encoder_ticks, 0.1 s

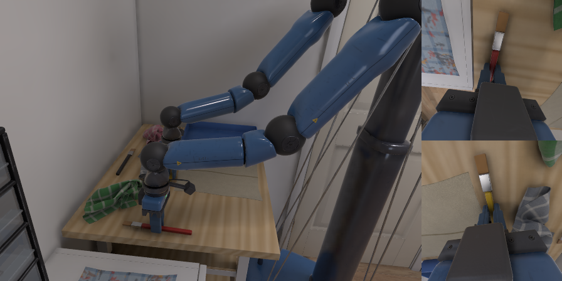R joints -20 34 45 0 -79 -66, 585 -33 15, 0 -1 -100, 100 -8 0, 12. L joints 2 27 56 0 -83 -10, 592 232 14, 0 0 -100, -14 -99 0, 12. Torso joints 802. Base. Camera 480 828 583, -3 -90 -44, -100 0 6
1820,2432,2564,2043,1147,1303,12,2069,2361,2683,2049,1101,1938,12,802,0,0,2048

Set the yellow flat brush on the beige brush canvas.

1821,2423,2591,2043,1130,1302,9,2070,2355,2706,2049,1085,1938,9,802,0,0,2048
